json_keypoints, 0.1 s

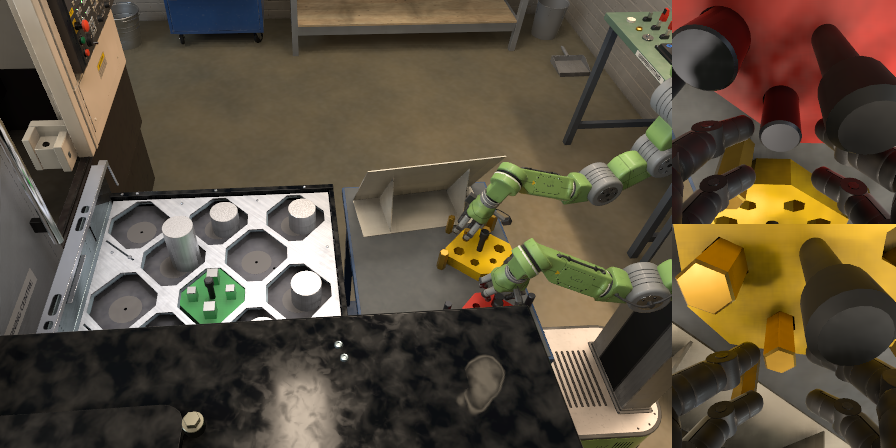R 576 -175 79, 27 -17 -95, 53 85 0, 28, tips 18 -22 146, 18 22 147, -18 22 147, -18 -22 146. L 535 63 79, 1 -31 -95, 100 4 0, 38, tips 19 27 147, 18 -27 147, -18 -27 147, -18 27 147. Base. Camera 1060 920 1302, -6 -68 -73, -100 6 2
{"right": {"points": [544.2, -154.6, 193.2, 563.6, -195.1, 79.3, 589.2, -154.2, 79.4], "thumb": [18.0, -22.2, 146.3], "index": [18.4, 22.0, 146.8], "middle": [-18.4, 22.3, 146.7], "ring": [-18.4, -22.5, 146.4]}, "left": {"points": [533.7, 99.9, 193.0, 564.0, 63.7, 78.9, 506.5, 61.5, 78.9], "thumb": [18.7, 26.7, 146.6], "index": [18.4, -26.9, 146.5], "middle": [-18.4, -26.9, 146.8], "ring": [-18.4, 27.0, 146.5]}, "base": [0.0, 0.0, 0.000]}

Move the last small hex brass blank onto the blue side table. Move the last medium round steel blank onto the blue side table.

{"right": {"points": [543.2, -155.4, 191.5, 567.0, -189.1, 77.7, 584.2, -161.6, 77.7], "thumb": [18.0, -17.6, 144.8], "index": [18.4, 14.1, 144.2], "middle": [-18.4, 14.4, 144.1], "ring": [-18.4, -15.6, 143.9]}, "left": {"points": [531.8, 100.5, 190.5, 560.0, 64.5, 76.5, 508.4, 62.1, 76.2], "thumb": [18.7, 23.9, 146.1], "index": [18.4, -22.1, 145.9], "middle": [-18.4, -22.6, 145.8], "ring": [-18.4, 22.2, 145.9]}, "base": [0.0, 0.2, 0.000]}
